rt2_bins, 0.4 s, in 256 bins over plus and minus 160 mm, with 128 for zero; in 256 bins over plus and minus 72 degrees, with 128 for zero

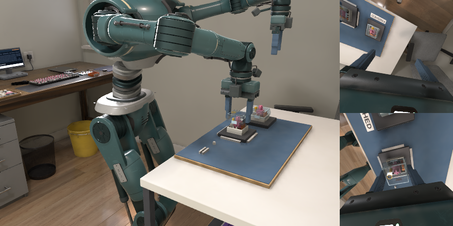R 430 -91 77, 0 0 -100, 98 -20 0, 57. L 499 185 261, 0 0 -100, 0 100 0, 110. Base. Camera 614 -1016 423, -39 85 -34, 91 41 -1

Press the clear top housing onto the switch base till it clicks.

0 128 128 124 128 128 128 144 128 128 128 128 128 128 0 128 128 128
